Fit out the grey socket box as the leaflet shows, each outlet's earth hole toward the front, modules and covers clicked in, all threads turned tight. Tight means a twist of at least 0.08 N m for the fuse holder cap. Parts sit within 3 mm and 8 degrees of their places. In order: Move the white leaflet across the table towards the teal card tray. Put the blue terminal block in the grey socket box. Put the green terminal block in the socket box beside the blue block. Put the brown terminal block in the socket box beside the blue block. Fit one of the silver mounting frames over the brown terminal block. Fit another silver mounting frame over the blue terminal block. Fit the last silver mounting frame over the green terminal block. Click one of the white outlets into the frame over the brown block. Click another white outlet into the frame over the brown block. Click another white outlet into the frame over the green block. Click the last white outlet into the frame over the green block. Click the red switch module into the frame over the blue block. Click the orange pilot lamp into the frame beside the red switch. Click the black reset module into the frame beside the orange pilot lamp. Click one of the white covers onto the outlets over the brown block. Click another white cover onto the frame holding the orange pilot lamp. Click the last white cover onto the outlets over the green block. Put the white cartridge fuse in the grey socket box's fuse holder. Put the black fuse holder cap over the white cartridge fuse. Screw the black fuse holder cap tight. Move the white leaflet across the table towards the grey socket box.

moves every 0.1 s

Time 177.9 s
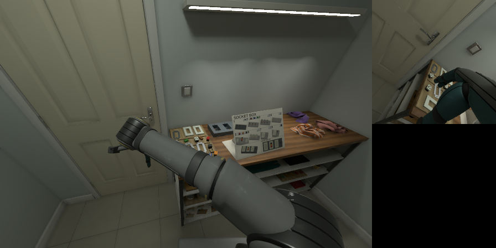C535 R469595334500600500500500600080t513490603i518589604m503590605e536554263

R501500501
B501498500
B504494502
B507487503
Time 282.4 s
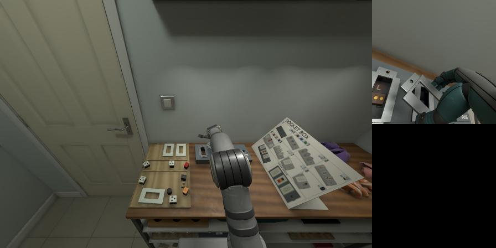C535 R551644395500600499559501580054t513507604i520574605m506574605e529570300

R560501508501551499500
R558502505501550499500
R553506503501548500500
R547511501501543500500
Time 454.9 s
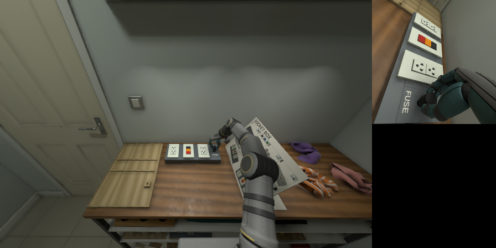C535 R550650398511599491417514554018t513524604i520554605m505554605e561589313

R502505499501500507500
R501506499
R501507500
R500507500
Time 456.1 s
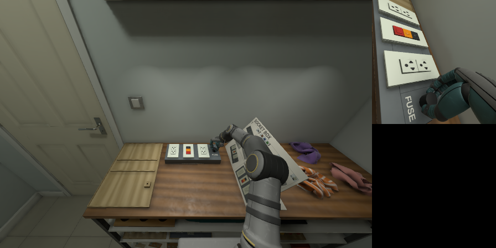C535 R550654398501600490451509587017t511524604i520553605m505554605e561581308

R502501499500566499500i499491497
R502502499500567499500
R502502499500567499500
R502501499500567500500
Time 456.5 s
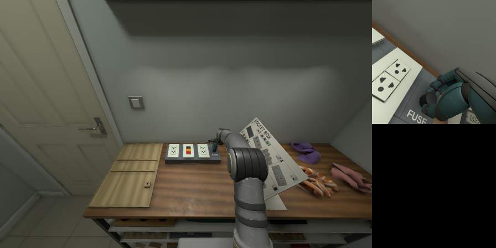C535 R550654398493599492526510596017t511524604i521553605m505554605e543573305

R502500499500567499500
R501500499500567498500
R501500499500568498500
R501500499500568498500
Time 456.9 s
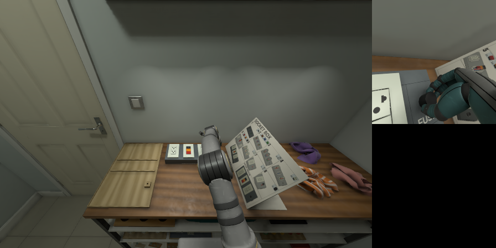C535 R551654398489599499587510549017t512524604i521553605m505553605e524580308

R501500498500566498500
R500500498499556498500
R500500498499544499500t503516495
R500500499499527500500
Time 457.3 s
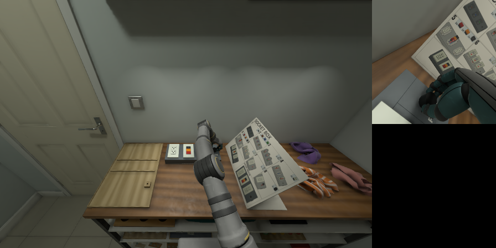C535 R550654398492600505599509493017t512523604i521553605m505553605e522596316

hold
R501500499
hold
Rt503513496i498493498m500496498
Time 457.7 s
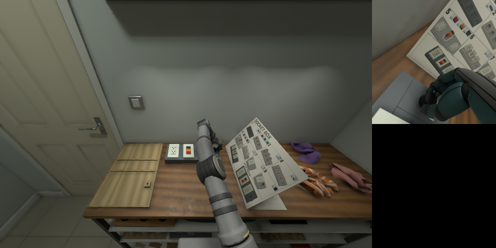C535 R550654398492600506598509482017t512523604i521553605m505553605e525600319

Rt502508498i499495499m500498499
R501500499500498500500t501503500i500498500m500499500
R501500500500496500500t499500500i501500500m500501500
R501500500500495500500t499499500i500501500m500502500
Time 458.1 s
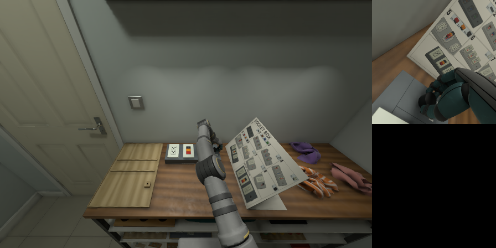C535 R551654397492600505598509483019t513522605i521553605m505553605e524599318

R500500500499493500500t499499500i500502500
R500500500499485500500t500498500i500503500m500503500
R500499500500474501500t500496499i500506499m500505500
R501499501500458501500i499505500m500505501
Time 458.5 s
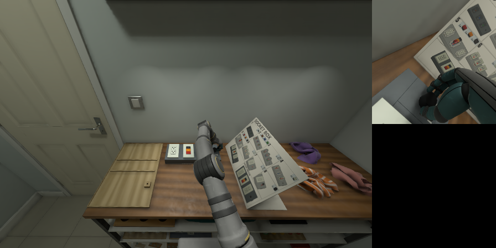C535 R550654398491600503599509504026t512519604i521558605m505558605e522595316

R501499501499444502500t501498500i499504500m500504500
R500500501498434501500
R499499501498431501500
R499500500498430501500
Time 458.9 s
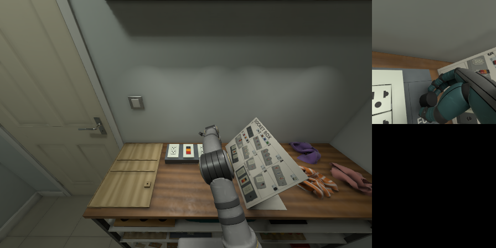C535 R550654398490599494577512563031t513517605i520561605m505561605e525580308

R499499501498430501500
R500499501498430501500
R500497502499430501500
R500496501499430501500
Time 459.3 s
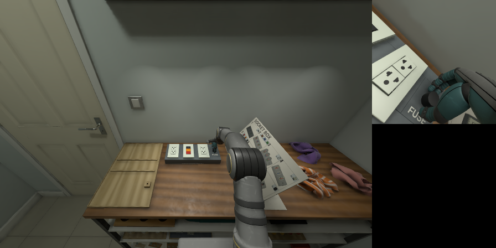C535 R550655397501599485496515599031t513517605i520561605m505561605e544574306

R500496501499430501500
R500497500499430500500
R500498500499432500500
R501499499499442500500
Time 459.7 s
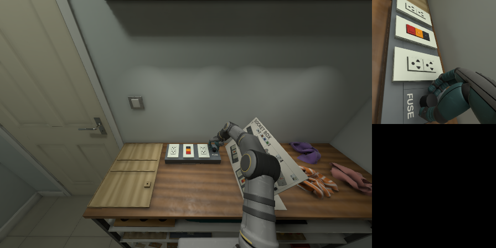C535 R549654398513599489426517565031t513517605i520561605m505561605e558583311

R502500499499455501500
R502500498499473501500
hold
R500500499500496500500
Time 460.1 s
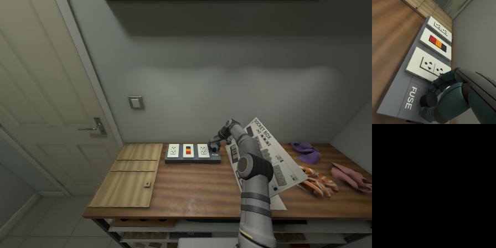C535 R550654397515599493409517539031t513517605i520561605m505561605e560593316

hold
hold
R501500500500502500500t500504500i500498500m500498500
R501500500500503500500t500506500i500495500m500496500
R501500500500505500500t500506500
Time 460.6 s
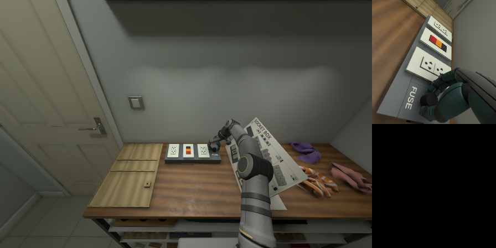C535 R550654397515599493410517540026t513520605i520559605m505559605e560593316

R500500500500507500500t500505500i500495500m500496500
R500500501500515500500t500504500i500495500m500496500
R500500501500526500500t500499500i500495500m500496500
R501499501500543500500t500502499i500499500m501500500
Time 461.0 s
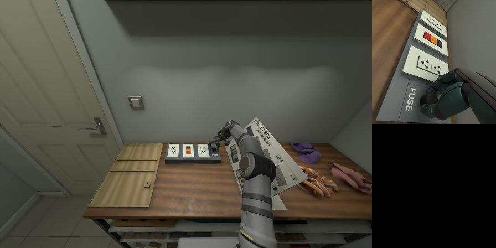C535 R550654398514599491417517553019t513523605i520554606m505556605e560589314

R501500501500556500500t501509498i499498499m500498499
R502500501500565500500t502516495i499496498m500495498
R502500501500569500500t502518494i499493497m499493497
R503499501500570500500t502516495i499493498
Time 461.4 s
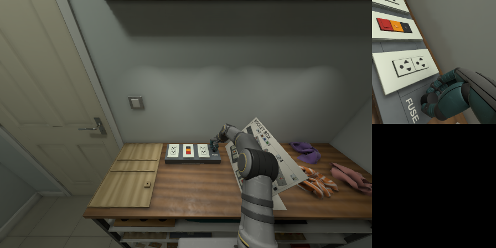C535 R550654398505598483471518594017t513525604i520554605m505556605e552578308

R503499500501570500500m500492497
R503499500501570499500
R503499500500570499500t500515495
R503499499500570499500
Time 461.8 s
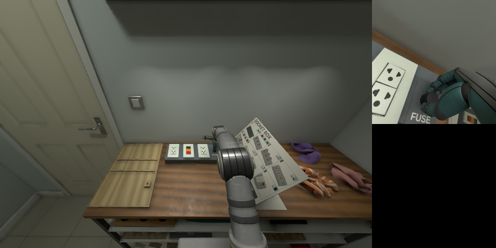C535 R550654398491598485548518586017t514525604i520554605m506556605e535576308

R503499499500570499500
R503499498500570499500
R503499498500569499500
R503499497500559499500
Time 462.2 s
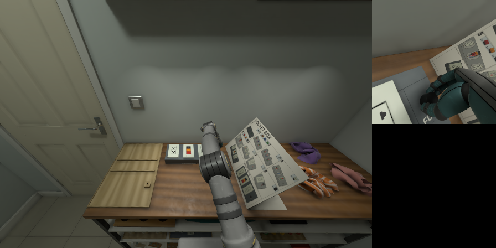C535 R550654398483599496596517523017t514525604i520553605m506555605e526588314

R502499497500546500500
R502499498500528500500
R502499498
hold
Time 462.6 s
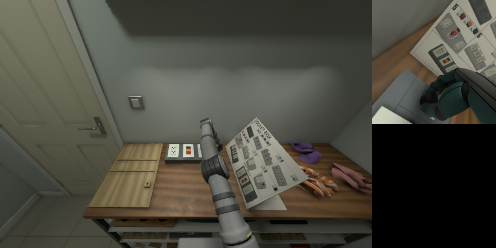C535 R550654398484599503597516482017t514525604i520553605m506555605e528599319

hold
hold
R502498498500498501500t500508498i499497499m500497499
R502498498500496501500t499500500i500500501m500499500
R502498499500495501500t500499500i500501500m500501500
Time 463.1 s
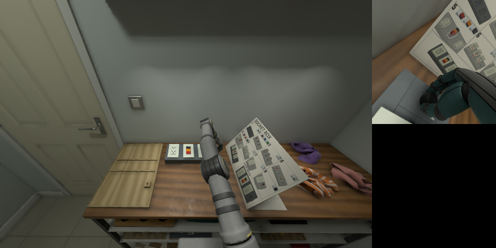C535 R550654397484599503597516483018t514524605i520554605m506555605e528599319

R502499499500493501500t500499500i500502500m500502500
R501499500500485501500t499499500m500503500
R501499500500473501500t499499500i500503500m500504500
R500499501500457501500t499496499i500505500
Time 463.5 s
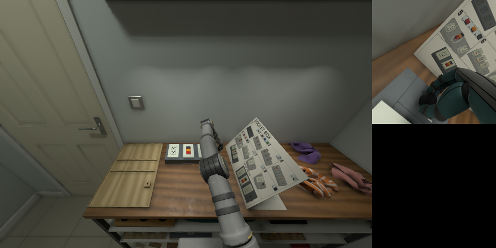C535 R551654398483599501599517498024t514521605i520556605m506558605e527594317

R500499501500443501500t498496499m500502500
R499499501500435500500
R499500501500431500500t499499500m500501500
R499500501500430500500
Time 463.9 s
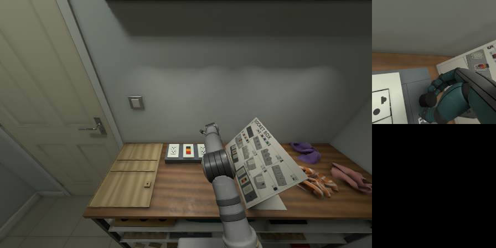C535 R550654398486598490582517554030t513517604i520560605m506560605e528581310

R499500501501430500500
R499499501501430500500
R499498500501431501500
R499498500500430501500
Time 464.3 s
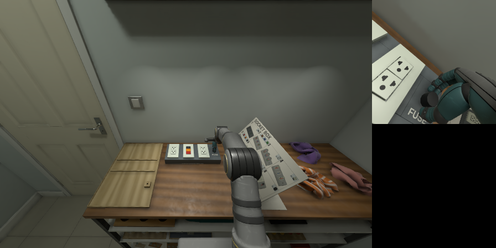C535 R550655398500598482507518598030t513517604i520560605m506561605e544575307

R499498500500430502500e547520509
R499498500500430502500
R500498500500432502500
R501499499500442502500
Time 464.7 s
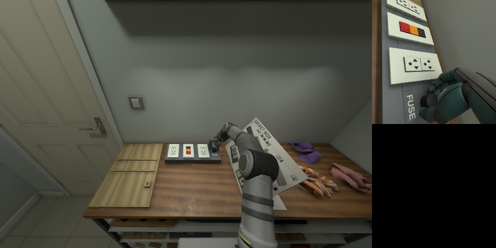C535 R549654398513598487433518572030t513517604i520560605m506561605e557583311

R502499498500455502500
R501500498500473501500
R501500499500487501500
hold
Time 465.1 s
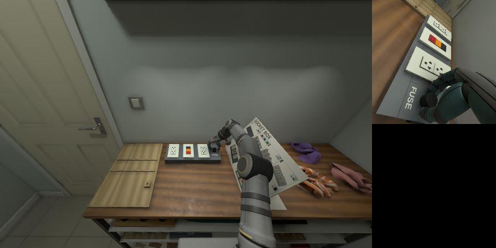C535 R550654397516599493410517539030t513517604i520560605m506561605e560593316

hold
hold
R500500500500502500500t500502500i500497500m500498500
R500500500500503500500t500505500i500495500m500496500
